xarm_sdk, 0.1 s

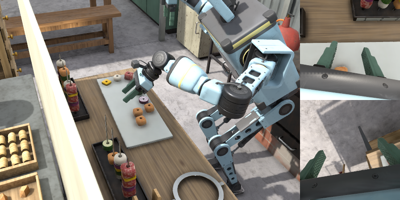R 363 -231 236, 0 0 -100, 0 100 0, 110. L 648 234 116, 71 -5 -71, -7 -100 0, 52. Base. Camera 771 1260 848, -17 -79 -59, -98 20 2
right.set_servo_cartesian([363.3, -231.2, 236.0, -180.0, 0.0, 180.0])
right.set_gripper_position(850)
left.set_servo_cartesian([648.2, 233.6, 116.5, 180.0, -45.1, -4.1])
left.set_gripper_position(404)
base.move(0.0, 0.0, 0.0)

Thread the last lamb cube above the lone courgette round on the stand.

right.set_servo_cartesian([363.3, -231.2, 236.5, -180.0, 0.0, 180.0])
left.set_servo_cartesian([638.1, 177.8, 119.5, 179.2, -45.0, -9.5])
base.move(0.2, 0.0, 0.0)
